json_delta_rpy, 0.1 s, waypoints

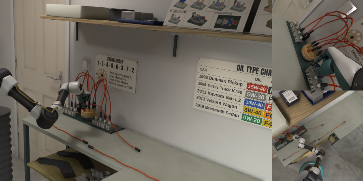R 532 -419 953, 29 -16 -94, 91 34 22, 4, tips 17 33 124, 16 58 126, 7 45 63, -10 43 56, -22 41 51. Base. Camera -1206 -1438 1595, 91 34 -25, 36 -93 6

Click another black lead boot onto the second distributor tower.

{"arm": {"position": {"x": 6.2, "y": 26.2, "z": 2.9}, "rotation": {"roll": -9.1, "pitch": -2.5, "yaw": 4.4}, "grip": 0.00, "thumb": {"thumb_x": 1.2, "thumb_y": 17.3, "thumb_z": -5.9}, "index": {"index_x": 3.0, "index_y": -17.6, "index_z": -6.8}, "middle": {"middle_x": -0.1, "middle_y": 0.0, "middle_z": 0.8}, "ring": {"ring_x": -0.2, "ring_y": 0.0, "ring_z": 0.1}, "little": {"little_x": 0.7, "little_y": -0.8, "little_z": 0.8}}, "base": {"forward": -0.1, "left": 0.1, "turn_left": 0.0}}
